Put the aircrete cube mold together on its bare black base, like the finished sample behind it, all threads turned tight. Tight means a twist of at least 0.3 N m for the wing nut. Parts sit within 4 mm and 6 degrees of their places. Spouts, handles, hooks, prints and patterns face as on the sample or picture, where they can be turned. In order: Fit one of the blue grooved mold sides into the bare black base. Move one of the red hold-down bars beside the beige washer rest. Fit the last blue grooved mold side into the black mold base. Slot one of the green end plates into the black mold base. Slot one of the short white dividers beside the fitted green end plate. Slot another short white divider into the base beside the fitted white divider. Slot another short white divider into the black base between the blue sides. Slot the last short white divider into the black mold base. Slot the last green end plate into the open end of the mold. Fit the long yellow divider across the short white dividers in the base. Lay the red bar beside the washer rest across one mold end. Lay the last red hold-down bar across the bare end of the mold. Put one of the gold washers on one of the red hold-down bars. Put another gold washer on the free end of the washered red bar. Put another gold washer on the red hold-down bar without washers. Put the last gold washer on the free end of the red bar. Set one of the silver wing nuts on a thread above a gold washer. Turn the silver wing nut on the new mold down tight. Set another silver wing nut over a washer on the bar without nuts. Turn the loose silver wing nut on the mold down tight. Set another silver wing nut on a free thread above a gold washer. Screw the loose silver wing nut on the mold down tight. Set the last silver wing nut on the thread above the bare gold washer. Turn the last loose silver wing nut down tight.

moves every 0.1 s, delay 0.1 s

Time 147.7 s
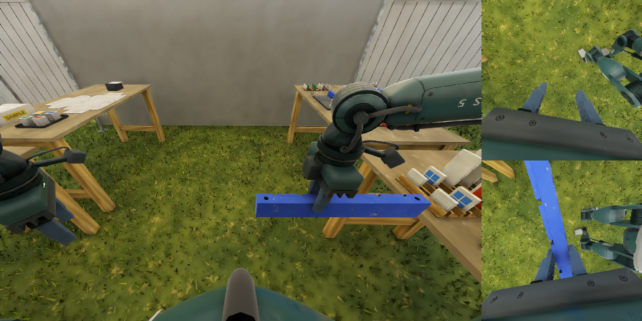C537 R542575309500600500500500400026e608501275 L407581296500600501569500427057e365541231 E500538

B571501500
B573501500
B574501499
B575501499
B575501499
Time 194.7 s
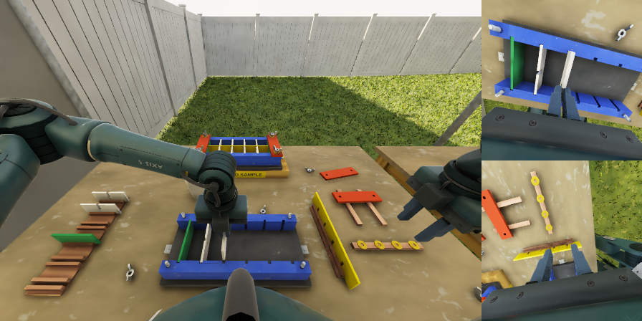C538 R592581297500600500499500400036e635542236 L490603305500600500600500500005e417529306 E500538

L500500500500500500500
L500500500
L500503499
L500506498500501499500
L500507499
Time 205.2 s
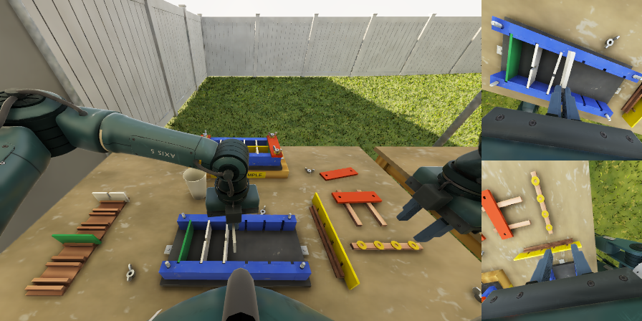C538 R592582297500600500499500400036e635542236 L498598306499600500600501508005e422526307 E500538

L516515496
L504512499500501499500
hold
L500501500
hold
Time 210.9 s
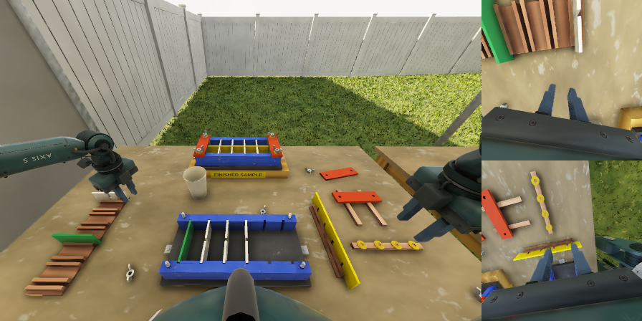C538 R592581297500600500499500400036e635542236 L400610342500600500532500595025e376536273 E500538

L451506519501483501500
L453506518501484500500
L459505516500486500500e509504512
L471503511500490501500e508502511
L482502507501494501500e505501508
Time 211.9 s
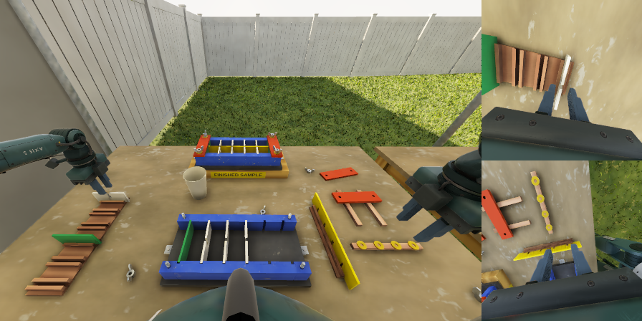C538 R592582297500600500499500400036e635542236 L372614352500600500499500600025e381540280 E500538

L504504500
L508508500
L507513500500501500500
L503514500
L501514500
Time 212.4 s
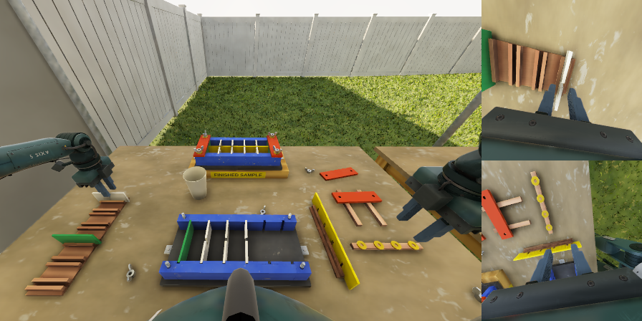C538 R592582297500600500499500400036e635542236 L375618352500600500500500600025e381541281 E500538

L500511500
L500507500
hold
hold
hold
L500500500500500500475
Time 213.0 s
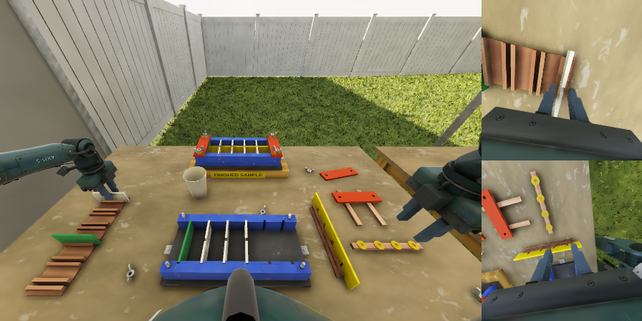C538 R592582297500600500499500400036e635542236 L375622352500600500500500600025e382543282 E500538

hold
hold
hold
hold
hold
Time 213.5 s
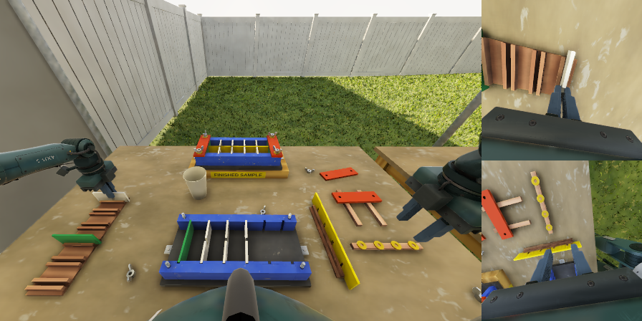C538 R592582297500600500499500400036e635542236 L375622352500600500500500600005e382543282 E500538

L500496500
L500490500
L503482498500501500500
L509475496500503500500
L522473492500507500500
L537477488500511500500
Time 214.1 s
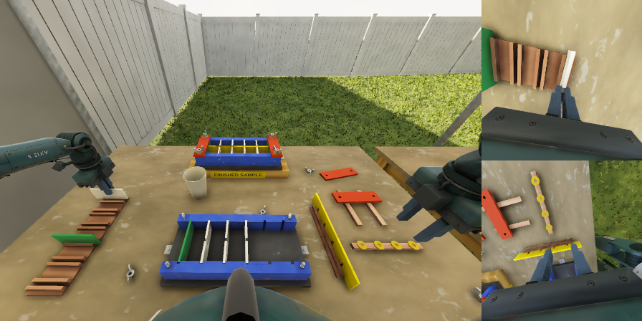C538 R592582297500600500499500400036e635542236 L376615351500600500502500600005e380539279 E500538

L547482484500514500500
L549484483500516500500
L550484483499516499500e499490497
L550485483499516499500e502491502
L551486483499516500500e503491503
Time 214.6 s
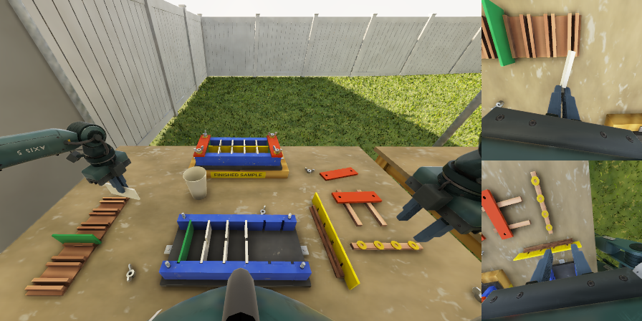C538 R592582297500600500499500400036e635542236 L400605344500600501527499596005e377534274 E500538

L551487483500516500500e505492506
L551488483500516499500e507492509
L551490482499516499500
L551491482499516500500
L551493483500516500500
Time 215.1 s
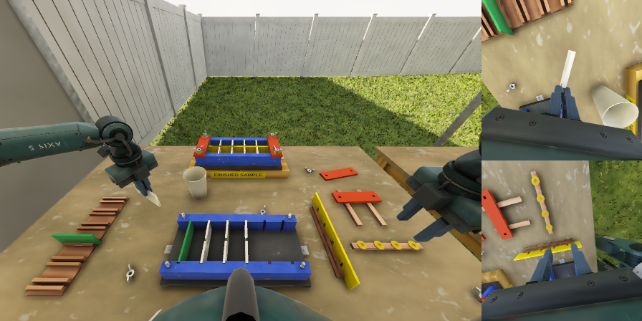C538 R592582297500600500499500400036e635542236 L427598335500600500554500584005e380530278 E500538

L551494483500516499500
L552497483500516499500e522492522
L552499483500516500500
L551501483500516500500
L551502482499516500500
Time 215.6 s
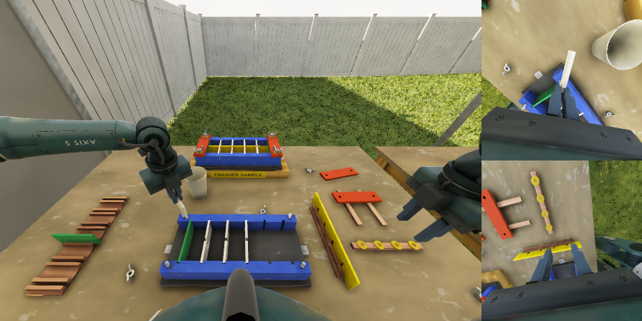C538 R592581297500600500499500400036e635542236 L456595326499600501577500564005e391526290 E500538

L552503482500516499500
L552503483500516499500
L551503483500516500500e544498522
L551502483500516500500e546495519
L552501483500516500500e547498516
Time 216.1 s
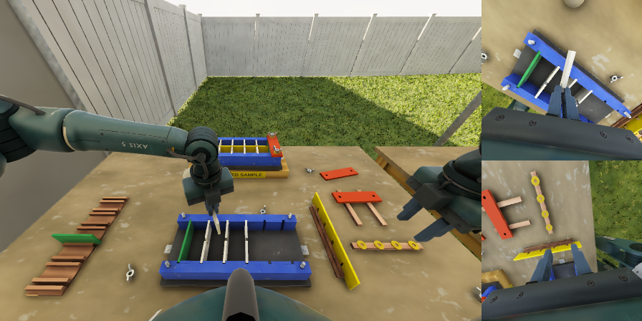C538 R592581297500600500499500400036e635542236 L483597316500600500592500538005e412525303 E500538

L552500483500516499500
L552500483500516499500
L548503484500515500500
L542509486500514500500
L530513490500510499500
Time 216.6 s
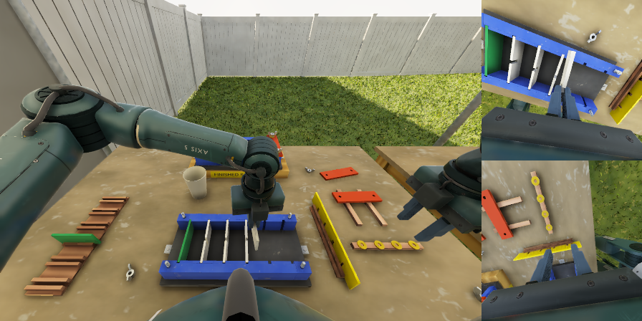C538 R592581297500600500499500400036e635542237 L511597307499600500600501509005e438525309 E500538

L514515495
L504512499500501500500
hold
L500501500
hold
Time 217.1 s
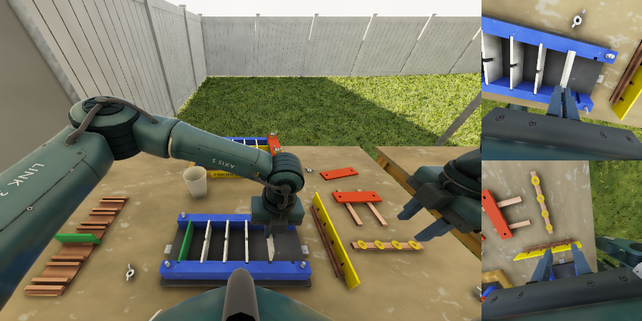C538 R592581297500600500499500400036e635542236 L519603304500600500600500500005e447529310 E500538

hold
hold
L499503500500500499500
L499506499
L499507499499500499500
L500506500
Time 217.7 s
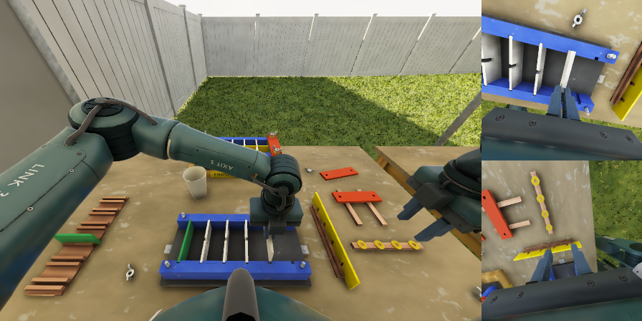C538 R592581297500600500499500400036e635542236 L519604304500600500600500500005e446530310 E500538

L500505500
L500505500
hold
hold
hold
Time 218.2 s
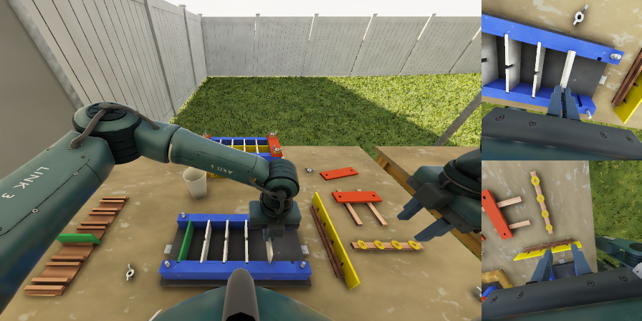C538 R592581297500600500499500400036e635542236 L519607304501600499600499500005e446532311 E500538

L500505500
L500512500
L500518500
L500520500
L500519500
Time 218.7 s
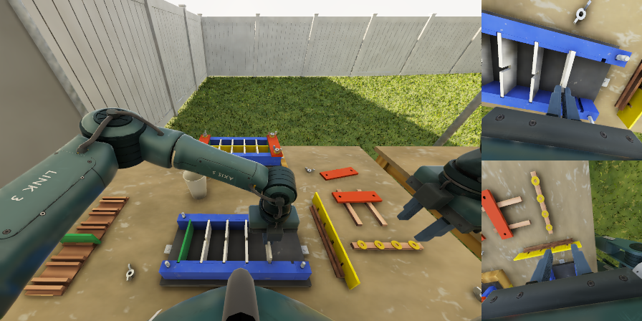C538 R592581297500600500499500400036e635542236 L519613304501600499600499500005e447534311 E500538

L501516500
L501512500
L500507500
hold
hold
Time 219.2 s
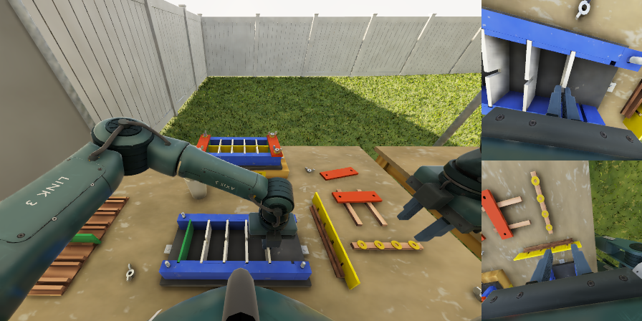C538 R592581297500600500499500400036e635542237 L519619304501600500600499500005e448539311 E500538

hold
L500501499500500500512
hold
L500501500
hold
L499496500
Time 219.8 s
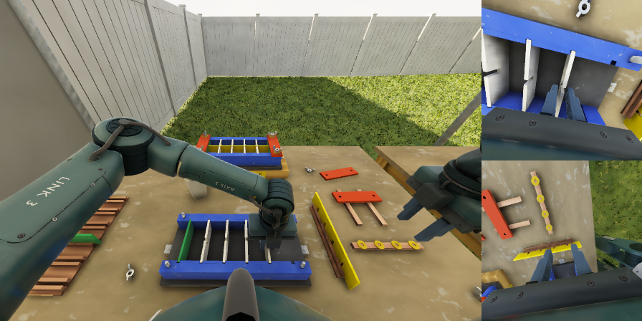C538 R592581297500600500499500400036e635542236 L519619304501600500600499500017e449539311 E500538

L499490500
L499480500
L499470500
L487470501500496500508
L467479502500490500500e466481498
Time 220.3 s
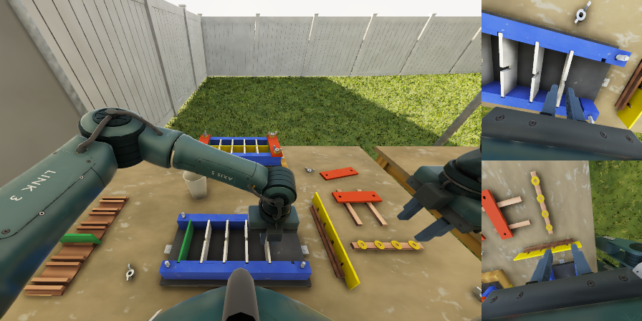C538 R592581297500600500499500400036e635542236 L518609304501600500600499501019e447534311 E500538

L451490503500485500500
L445496502499483501500
L444499502499483501500
L444500503500482501500
L444500503500482501500
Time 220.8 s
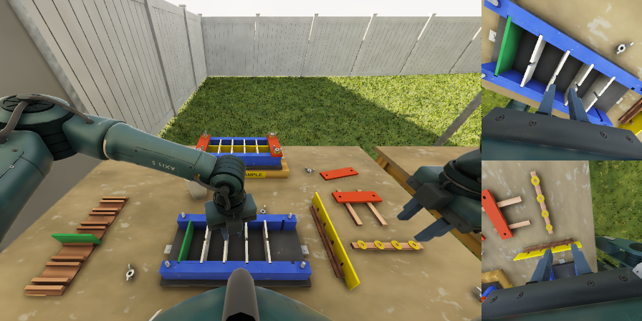C538 R592581297500600500499500400036e635542236 L491605305501600500596499529025e422528307 E500538

L444499502500483500500
L444499502500483500500e448497469
L444499503500483501500e451498465
L444500503499483501500e454502461
L444501503499483501500e457507458
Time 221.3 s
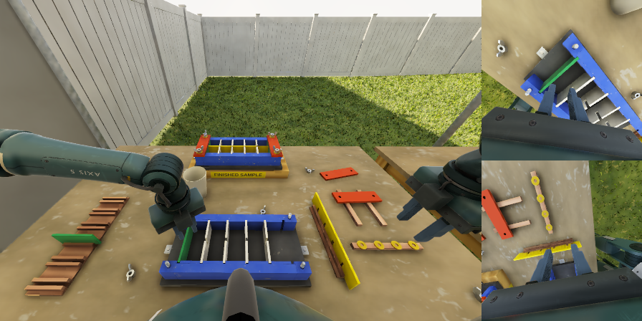C538 R592581297500600500499500400036e635542236 L461605307501600501581499558025e394527292 E500538

L444501503500483500500e461507454
L444502503500482500500
L444504503500482501500
L444506503500483501500
L445507503500483501500
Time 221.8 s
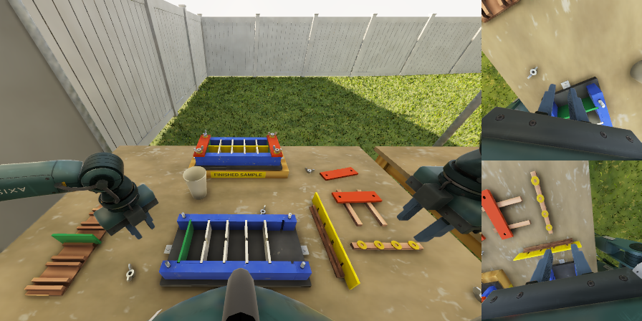C538 R592581297500600500499500400036e635542236 L430606308501600500558500581025e373532267 E500538

L445507503500483501500
L445507504500483500500
L445507504500483500500
L444507504500483501500
L445508503500483501500
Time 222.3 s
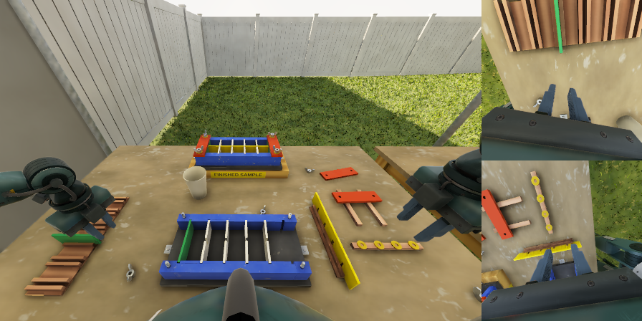C538 R592581297500600500499500400036e635542236 L400610310501600500529500596025e366539246 E500538

L447508503500483501500
L450507503500485500500
L460506503500488500500
L473504502500491501500
L486502501500495501500
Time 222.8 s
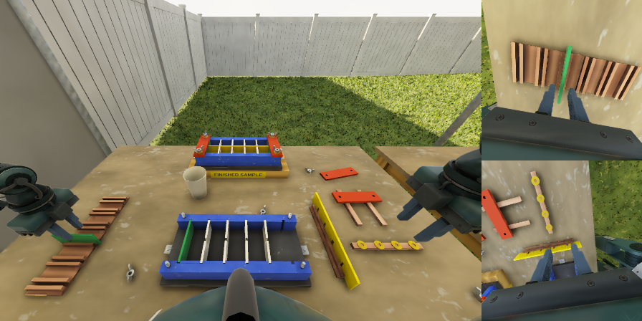C538 R592581297500600500499500400036e635542236 L375614311501600500503500600025e365541238 E500538

hold
L499500500
hold
hold
L500505500
L500510500
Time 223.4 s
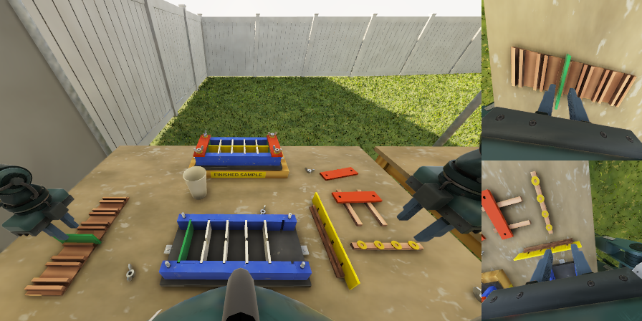C538 R592581297500600500499500400036e635542236 L372614311500600500500500600025e365541238 E500538

L500513500
L500513500
L500513500
L500511501
L500506500
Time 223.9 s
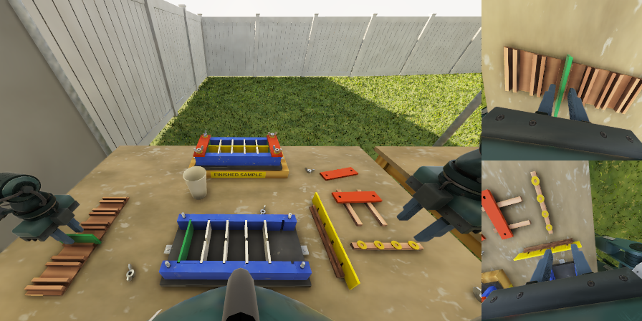C538 R592581297500600500499500400036e635542236 L372621311500600500500500600025e365542240 E500538

hold
hold
hold
L500500500501500500475
hold
hold
